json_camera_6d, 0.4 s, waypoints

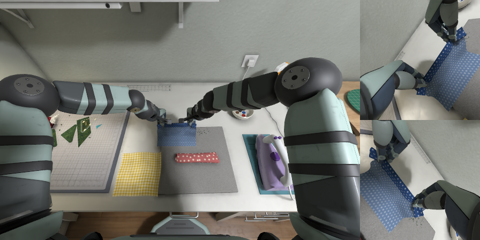R 47 15 714, -7 70 71, -19 -71 68, 0, tips 12 35 106, 18 43 106, 3 41 105, -11 38 102. L -80 20 711, 7 70 71, -20 70 -68, 0, tips 12 -35 106, 17 -44 106, 2 -40 106, -10 -38 103. Base. Head 0 52. Camera 816, 0 -61 -79
{"right": {"position": [0.047, 0.015, 0.714], "rotation": [-0.979, 0.093, -0.182, -0.193, -0.712, 0.675], "gripper": 0.000, "thumb": [0.012, 0.035, 0.106], "index": [0.018, 0.043, 0.106], "middle": [0.003, 0.041, 0.105], "ring": [-0.011, 0.038, 0.102]}, "left": {"position": [-0.080, 0.020, 0.711], "rotation": [0.976, 0.096, -0.194, -0.204, 0.705, -0.679], "gripper": 0.000, "thumb": [0.012, -0.035, 0.106], "index": [0.017, -0.044, 0.106], "middle": [0.002, -0.040, 0.106], "ring": [-0.010, -0.038, 0.103]}, "base": [0.000, 0.000, 0.000], "head": [0.001, 0.907]}

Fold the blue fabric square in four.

{"right": {"position": [0.047, 0.011, 0.750], "rotation": [-0.979, 0.091, -0.183, -0.194, -0.692, 0.695], "gripper": 0.000, "thumb": [0.014, 0.058, 0.097], "index": [0.016, 0.029, 0.100], "middle": [0.004, 0.035, 0.102], "ring": [-0.011, 0.039, 0.102]}, "left": {"position": [-0.079, 0.016, 0.746], "rotation": [0.977, 0.095, -0.193, -0.205, 0.679, -0.705], "gripper": 0.000, "thumb": [0.014, -0.057, 0.097], "index": [0.016, -0.029, 0.100], "middle": [0.004, -0.032, 0.102], "ring": [-0.010, -0.038, 0.103]}, "base": [0.000, 0.000, 0.000], "head": [0.000, 0.907]}
